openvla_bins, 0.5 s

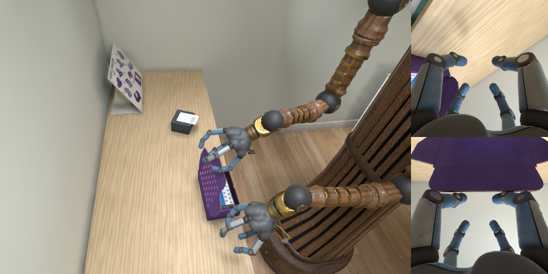R 15 78 1027, -83 48 28, -23 16 -96, 82, tips 0 -51 179, 50 2 179, 0 50 179, -51 0 179. L 103 358 944, -67 59 45, 23 74 -63, 82, tips 0 51 179, 50 0 179, 0 -51 179, -50 0 179. Base. Camera 1107, 5 -68 -73

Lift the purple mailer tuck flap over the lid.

184 140 157 122 106 148 107 128 128 128 128 127 128 128 128 128 128 128 128 128 127 128 128 128 128 107 128 128 128 128 128 128 128 128 128 128 128 128 128 128 128
